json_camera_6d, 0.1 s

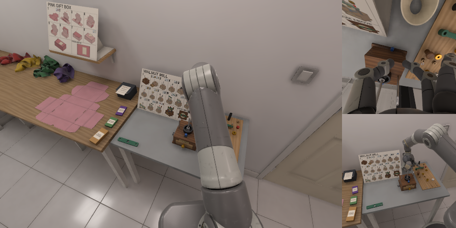R 174 23 1023, -4 78 62, 98 14 -11, 20, tips 0 -25 175, 30 118 163, 0 19 176, -30 121 161. Base. Camera 900, 0 -67 -74
{"arm": {"position": [0.174, 0.023, 1.023], "rotation": [0.175, -0.604, 0.778, 0.984, 0.141, -0.112], "gripper": 0.020, "thumb": [0.000, -0.025, 0.175], "index": [0.030, 0.118, 0.163], "middle": [0.000, 0.019, 0.176], "ring": [-0.030, 0.121, 0.161]}, "base": [0.000, 0.000, 0.000]}

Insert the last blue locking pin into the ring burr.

{"arm": {"position": [0.169, 0.024, 1.030], "rotation": [0.273, -0.544, 0.794, 0.959, 0.214, -0.184], "gripper": 0.027, "thumb": [0.000, -0.026, 0.176], "index": [0.030, 0.125, 0.157], "middle": [0.000, 0.024, 0.178], "ring": [-0.030, 0.124, 0.157]}, "base": [0.000, 0.000, 0.000]}
